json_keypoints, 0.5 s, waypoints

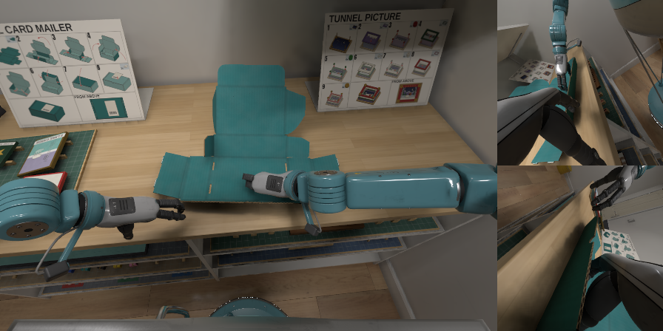R 454 -51 14, 53 -6 -85, 20 98 5, 84, tips 12 -5 123, 18 97 125, 4 92 125. L 324 211 56, 10 -1 -100, -41 91 -5, 96, tips 15 12 123, 21 -106 124, 4 -106 125. Base. Head 0 54. Camera 146 0 535, 58 0 -81, 0 -100 0
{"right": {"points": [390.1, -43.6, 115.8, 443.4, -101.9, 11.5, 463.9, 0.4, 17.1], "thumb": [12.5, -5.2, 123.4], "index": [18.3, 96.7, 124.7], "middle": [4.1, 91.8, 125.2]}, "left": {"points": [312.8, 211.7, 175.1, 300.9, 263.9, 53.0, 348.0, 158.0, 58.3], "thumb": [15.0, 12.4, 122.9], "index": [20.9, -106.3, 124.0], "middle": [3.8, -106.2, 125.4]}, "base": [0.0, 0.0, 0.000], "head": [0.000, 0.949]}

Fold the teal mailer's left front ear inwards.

{"right": {"points": [392.9, -43.0, 110.0, 445.5, -95.6, 5.7, 463.6, -8.0, 9.0], "thumb": [15.6, 1.1, 124.3], "index": [21.3, 94.5, 125.4], "middle": [4.1, 91.6, 125.2]}, "left": {"points": [365.9, 213.7, 175.5, 353.6, 265.9, 53.5, 400.6, 160.0, 58.6], "thumb": [15.3, 11.5, 123.3], "index": [22.3, -106.7, 124.1], "middle": [4.1, -106.8, 125.2]}, "base": [0.0, 0.4, 0.000]}
